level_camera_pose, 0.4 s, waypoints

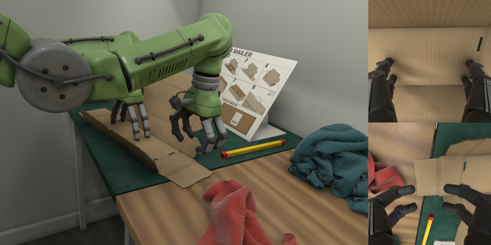R 52 291 569, -4 100 4, -68 -5 73, 46, tips 18 -31 130, 18 31 130, -18 30 130, -18 -31 130. L -147 357 793, 0 100 0, -67 0 75, 126, tips 18 75 146, 18 -75 146, -18 -75 146, -18 74 146. Base. Camera 371, 4 38 93, 100 -9 0
R513573392496600504432495573046t500500500i500500500m500500500r500500500 L463589448500600500433500575126t500500500i500500500m500500500r500500500 B500500500

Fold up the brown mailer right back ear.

R530580398491599510431486571045 L462592448500600500434500575119t499490504i500513504m500509503r500495502
